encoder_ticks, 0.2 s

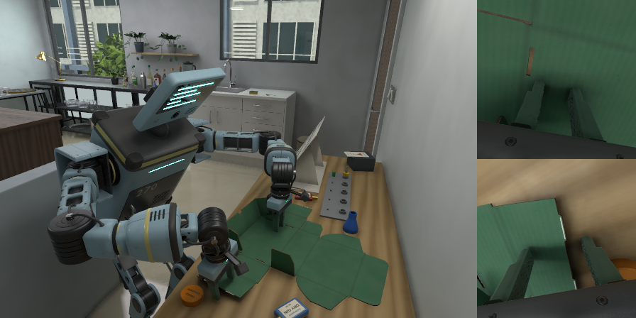R joints 121 37 -85 82 97 -86 40, 599 -187 21, -2 22 -98, 8 -97 -22, 59. L joints 126 31 -92 89 92 -89 61, 573 156 15, 1 0 -100, 7 -100 0, 30. Torso joints 300. Base. Camera 992 -672 614, -55 76 -35, 80 59 2
3429,2466,1086,2979,3154,1074,2503,59,3483,2403,1003,3056,3090,1034,2745,30,300,0,0,2048

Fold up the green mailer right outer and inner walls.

3429,2464,1086,2975,3154,1074,2501,60,3475,2402,998,3055,3085,1042,2744,30,299,0,0,2048
